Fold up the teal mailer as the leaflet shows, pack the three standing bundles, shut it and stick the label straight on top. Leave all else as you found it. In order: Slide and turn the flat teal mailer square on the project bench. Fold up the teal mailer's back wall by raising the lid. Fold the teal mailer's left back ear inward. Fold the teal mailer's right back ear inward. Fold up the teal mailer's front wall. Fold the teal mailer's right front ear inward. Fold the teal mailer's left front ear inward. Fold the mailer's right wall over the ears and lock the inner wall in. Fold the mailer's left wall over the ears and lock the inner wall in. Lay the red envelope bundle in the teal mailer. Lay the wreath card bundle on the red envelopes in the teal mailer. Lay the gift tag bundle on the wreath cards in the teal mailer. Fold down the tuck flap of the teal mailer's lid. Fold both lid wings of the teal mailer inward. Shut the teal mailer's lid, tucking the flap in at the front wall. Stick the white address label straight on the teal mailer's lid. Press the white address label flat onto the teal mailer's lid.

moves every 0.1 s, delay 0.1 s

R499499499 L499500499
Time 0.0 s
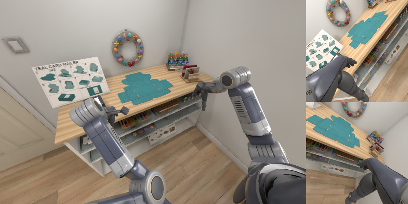C542 R563599361500600500485500599096t515488623i521606624m504606625r487607622l472604602e601599288 L450610332500600500515500401096t515512623i521394624m504394625r487393622l472396602e495607266

R499496499 L499497499
R499489499e500491501 L499490499e500490501
R499482499e500483500 L499482499e500482500
R499479498e500480499 L499479498e500479499
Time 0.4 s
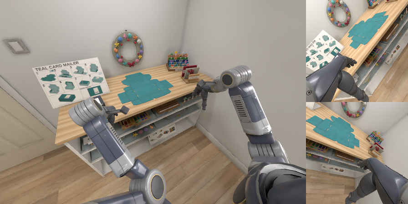C542 R563598361500600500485500599096t515488623i521606624m504606625r487607622l472604602e601599288 L450610332500600500515500401096t515512623i521394624m504394625r487393622l472396602e495608267

R499482498e500482499 L499482498e499482499
R499488499e499488499 L499488499e499488499
Le500496500
hold
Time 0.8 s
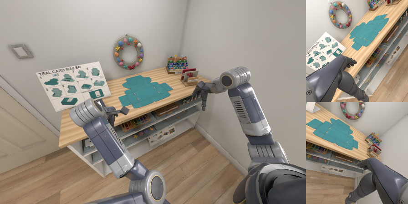C542 R563599361500600500485500599096t515488623i521606624m504606625r487607622l472604602e601599288 L450611332500600500515500401096t515512623i521394624m504394625r487393622l472396602e495608266

L500500499
hold
hold
Lt504498501i500498499
Lt530479502i501490496m500493499r500498499
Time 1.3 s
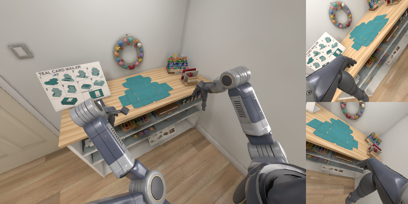C542 R563599361500600500485500599096t515488623i521606624m504606625r487607622l472604602e601599288 L450610332500600500515500401096t515512623i521394624m504394625r487393622l472396602e495607266

Lt555449491i503474485m500482496r499488496l498497498
Lt555422471i505467477m500468489r497480491l494491493
Lt521411454i505472477m500463480r496468480l490485487
Lt490432460i503482483m500476485r496476482l490483483
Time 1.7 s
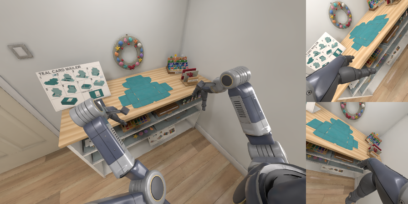C542 R563599361500600500485500599096t515488623i521606624m504606625r487607622l472604602e601599288 L450610332500600500515500401058t581436598i525365606m504361615r485372612l467389598e495607266

Li501492491m500489491l493489488
Lt485486493m501494494r499494493l497494493
Lt491494498i500499499l499496495
Rt504502501i500502499 Lt494497500i500499499m500497497l499497497
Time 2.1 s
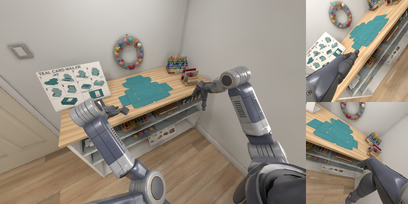C542 R563599361500600500485500599096t515488623i521606624m504606625r487607622l472604602e601599288 L450610332500600500515500401030t560399576i526359600m504348604r482357599l461380589e495607266

Rt531521502i501510496m500507499r500502499 Lt496498499m500499499
Rt555551491i503526485m500518496r499512496l498504498 Li500499498l499498497
Rt555578471i505533477m500531489r497520491l494509493 Ll500498497
Rt520589454i505528477m500537480r496532480l490515487 Ll500499499
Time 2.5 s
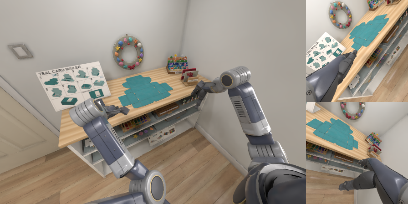C542 R563599361500600500485500599086t559519622i523622617m504619623r487614619l471606601e601599288 L450610332500600500515500401028t555396575i526359600m504347602r482355597l460377586e495607266

Rt490568460i503518483m501524485r496524482l490515485 Li500499499
Rt479538477i501508491m501512490 Li500499499l500501501
Rt485515492m500506494r499506493
Rt491506498i500501499 Li500499498
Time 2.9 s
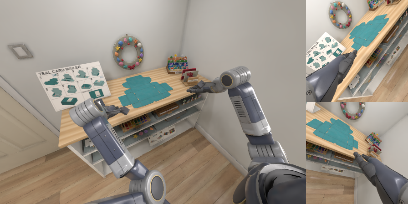C542 R563599361500600500485500599031t562599577i526641600m505649606r483642600l461619590e601599288 L450610332500600500515500401028t555396575i526359600m504347602r482355597l460377585e495607266

Ri500501499m500503497 L499499499i501498497
Rt497502499 L498498501501500500500
Ri500501498 L498495505503500500500
Rt501500499 L497491509505501500500i500499499e494502506
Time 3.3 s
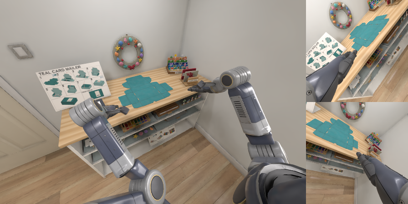C542 R563599361500600500485500599029t556603575i526642599m504653602r482644597l460620589e601599288 L450610333500600501515501401029t555396575i527357597m504347602r482355597l460377585e495607267

L496488513506502500500e489504510
Rt501500500i500501499 L495485516508502500500e488503511
Rt499501500i500501499 L494482519510502500500e486503512
L493479522511503501500e483504514
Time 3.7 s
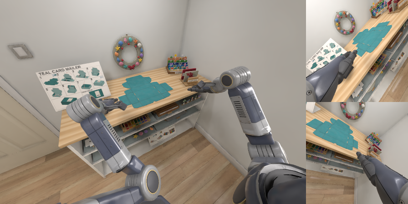C542 R563599361500600500485500599029t557603575i526641601m504653602r482644597l460620589e601599288 L449604340500599511513511401030t555396575i527356597m504347602r482355597l460377585e491608270

Ri500501498 L493476524512503501500e480505515
Ri501502497 L493474524513504501500e476505516
L494473524513505501500e473506516
L494473524513506501500e470506515
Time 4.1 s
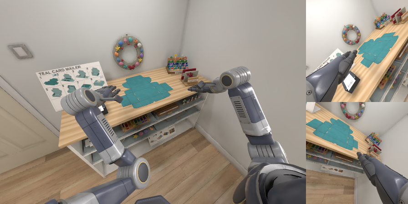C542 R563599361500600500485500599029t555604574i527642598m504653602r482644597l460620589e601599288 L446593352499596529507529405030t555396575i527356597m504347602r482355597l460377585e482610277

Ri500501499 L495474523513506502500e467506514
L496476521512507502500e465507512
L496479519511508501500e462506510
L497483517509509500500e459506507
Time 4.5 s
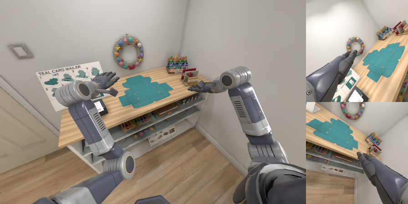C542 R563599361500600500485500599030t555604574i527644597m504653602r482644597l460620589e601599288 L444582363500589546496546411030t555396575i527356597m504347602r482355597l460377585e468612283

L498490515507509500500e458507504
L497496512506510499500e457507500
L497502510504510497500e457507496
L497507507501509496500e457505493
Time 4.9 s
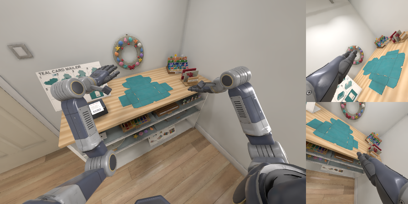C542 R563599361500600500485500599030t555604574i527644597m504653602r482644597l460620589e601599288 L444578370508584554484554417030t555396575i527356597m504347602r483355597l460377585e450615285

L500509505499509499500e459502493
L504508503499509504500e462498495
L506510502498508507500e465496495
L506515501497507508500e467495494
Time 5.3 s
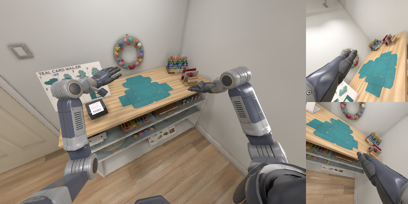C542 R563599361500600500485500599030t555604574i527644597m504653602r482644597l460620589e602599288 L445582372513585551471552419030t555396575i527356597m504347602r483355597l460377585e432616283

L503521500495506507500e468494492
L500526498494505507500e469494491
L496530496493505506500e471494489
L494533494492504505500e473493488
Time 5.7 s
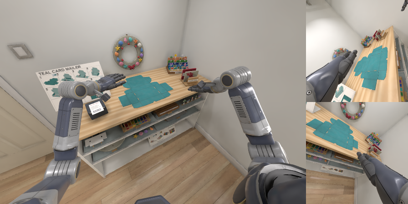C542 R563598361500600500485500599030t555604574i527644597m504653602r482644597l460620589e601599288 L446593372506590542459541419030t555396575i527356597m504347602r483355597l460377585e417613279

L491535492491503505500e474493487
L489536490490502504500e476493487
L488537489490501503500e478493487
L487535488491500503500e480494487
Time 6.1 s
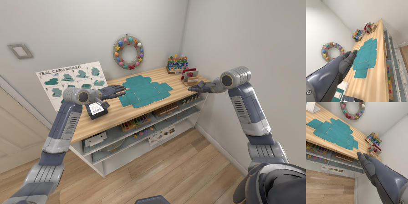C542 R563599361500600500485500599030t555604574i527644597m504653602r482644597l460620589e601599288 L442609368502596529453526415030t555396575i527356597m504347602r483355597l460377585e406611273

L486533487491500502500e483494487
L486531486491500502500e485494488
L487528487492500501500e487495489
L488524488493499501500e489496491
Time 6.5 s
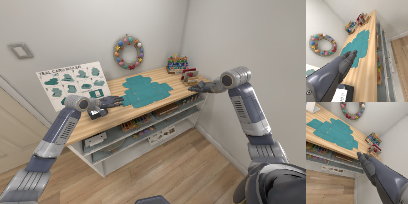C542 R563599361500600500485500599030t555604574i527644597m504653602r482644597l460620589e602599288 L436624362498599515453513413030t555396575i527356597m504347602r483355597l460377585e398608267

L489520489494499501500e491496492
L492516490495499500500e494497494
L494511492497499500500e495497495
L496507494498500500500
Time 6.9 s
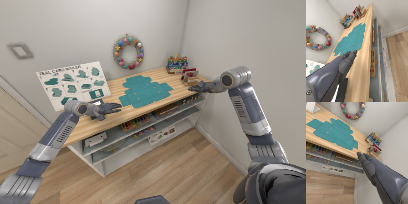C542 R563598361500600500485500599030t555604574i527644597m504653602r482644597l460620589e602599288 L431633358497600507454505411030t555396575i527356597m504347602r483355597l460377585e394607263

hold
hold
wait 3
L500499498
hold
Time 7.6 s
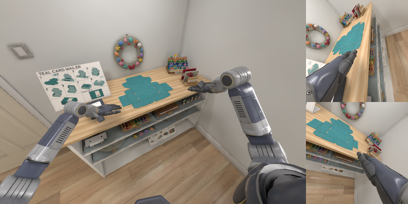C542 R563599361500600500485500599030t555604574i527644597m504653602r482644597l460620589e602599288 L431634357497600506454504411030t555396575i527356597m504347602r483355597l460377585e393606262

hold
L500499499
hold
R498502499500499500500
R486513502501493500500
R473525506502487499500
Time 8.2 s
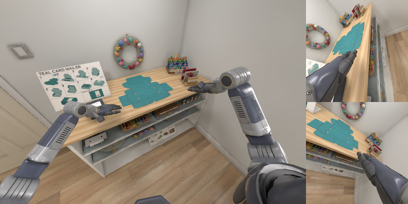C542 R562600361500600500483500599030t555604574i527644597m504653602r482644597l460620589e601599288 L431634357497600506454504411030t555396575i527356597m504347602r483355597l460377585e393606262

R467530509502484499500
R467531509502484499500
R467532508502484499500
R467532507502484499500e489510502
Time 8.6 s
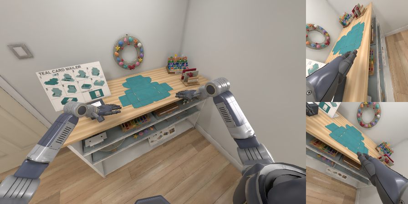C542 R548613365501600502460498592030t555604574i527644597m504653602r482644597l460620589e596606288 L431634357497600506454504411030t555396575i527356597m504347602r483355597l460377585e393606262

R467531507502484499500
R468530508502484500500
R468531508502484500500
R469529507502485499500
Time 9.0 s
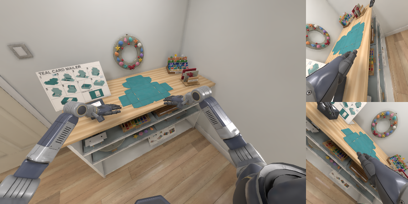C542 R532629370502600505436497577030t555604574i527644597m504653602r482644597l460620589e589610290 L431634357497600506454504411030t555396575i527356597m504347602r483355597l460377585e393606262

R481517504501491500500
hold
hold
R501499498
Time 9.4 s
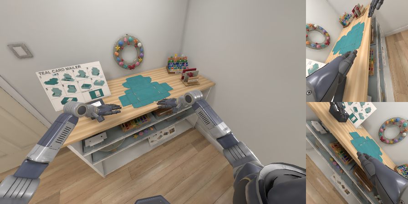C542 R527634371501600506430497571030t555604574i527644597m505653602r482644597l460620589e587611291 L431634357497600506454504411030t555396575i527356597m504347602r483355597l460377585e393606262

hold
B503496502
B508490506
B513482510
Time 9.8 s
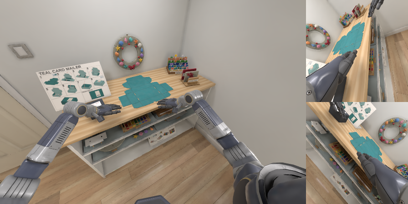C542 R527633372501600507430496571030t555604574i527644597m505653602r482644597l460620589e587611291 L431634357498600506454504411030t555396575i527356597m504347602r483355597l460377585e393606263

B518475514
B523468518
B528463521
B532458524
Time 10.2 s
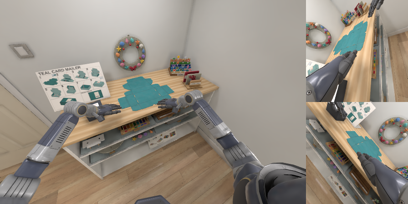C542 R527634372501600506430496571030t555604574i527644597m505653602r482644597l460620589e586611289 L431634357497600506454504411030t555396575i527356597m504347602r483355597l460377585e392606262

B535454526
B537450528
B539448529
B541446531
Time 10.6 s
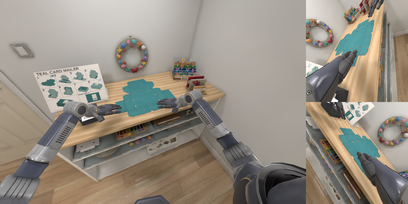C542 R527634371501600506430496571030t555604574i527644597m505653602r482644597l460620589e585611288 L431634357498600506454504411030t555396575i527356597m504347602r483355597l460377585e391606261

B542446531
B541446531
B539448530
B538450528
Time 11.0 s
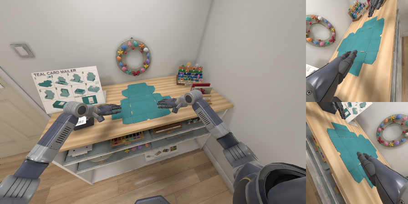C542 R527634371501600506430496571030t555604574i527644597m505653602r482644597l460620589e584611287 L431634357497600505454504411030t555396575i527356597m504347602r483355597l460377585e391606261

B535454526
B532458524
B528463522
B524468518
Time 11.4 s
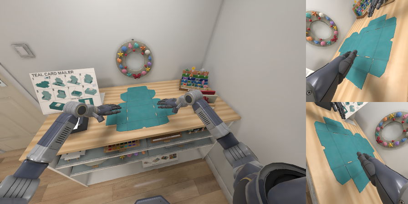C542 R527634371501600506430496571030t555604574i527644597m505653602r482644597l460620589e585611288 L431634356497600505454504411030t555396575i527356597m504347602r483355597l460377585e391606261

B519474515
B514481511
B508488507
hold
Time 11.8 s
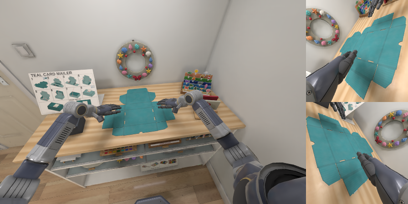C542 R527634371501600506430496571030t555604574i527644597m504653602r482644597l460620589e585611290 L430634356497600505454503411030t555396575i527356597m504347602r483355597l460377585e392606261

hold
hold
hold
hold
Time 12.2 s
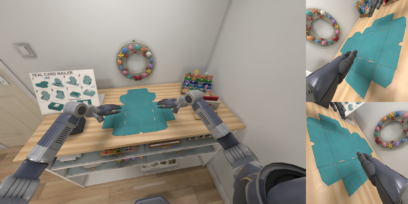C542 R527634371501600506430496571030t555604574i527644597m505653602r482644597l460620589e587611292 L431634357498600506454504411030t555396575i527356597m504347602r483355597l460377585e393606262

hold
hold
hold
hold
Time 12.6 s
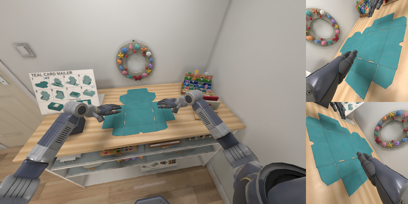C542 R527634371501600506430496571030t555604574i527644597m505653602r482644597l460620589e587611291 L431634357497600506454504411030t555396575i527356597m504347602r483355597l460377585e393606262

hold
hold
Re506494502
R500499499e512487504
Re512486504
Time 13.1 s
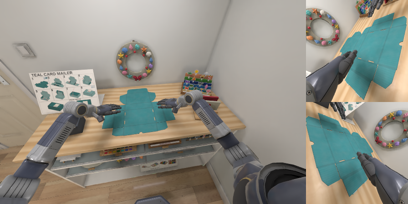C542 R527634371501600506430496571030t555604574i527644597m505653602r482644597l460620589e588610291 L431634357497600506454504411030t555396575i527356597m504347602r483355597l460377585e393606262

hold
hold
hold
R499516499 L498516499
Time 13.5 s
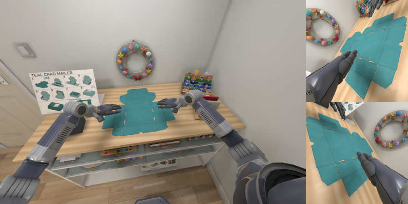C542 R527634371501600506430496571030t555604574i527644597m505653602r482644597l460620589e591607292 L431634357497600506454504411030t555396575i527356597m504347602r483355597l460377585e393606262

R497533500 L496532498
R496538500e493513492 L496538498
R496536499500499500500e494510493 L496536499
R497531499 L497530499500499501500
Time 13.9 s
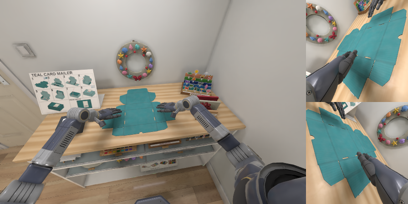C542 R526645371501600506430496571030t555604574i527644597m505653602r482644597l460620589e589611289 L430645357498600505454504411030t555396575i527356597m504347602r482355597l460377585e396611259

R498524499 L498523499
R499517499 L499517499
R500513498 L500513497
R502509489 L502509489
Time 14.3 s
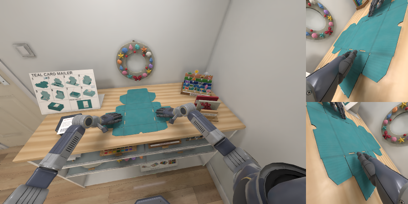C542 R525656372501600506430496571030t555604574i527644597m504655600r482644597l460620589e586615287 L428656357497600506455504411030t555396575i527356597m504345600r482355597l460377585e399615257

R503506480 L504506480e500506485
R504504473r500499502 L505504473
R505503468r500499502 L505504468m502505506r500500501
R506503464m502495507r500499502e504510474 L505504464m502506507
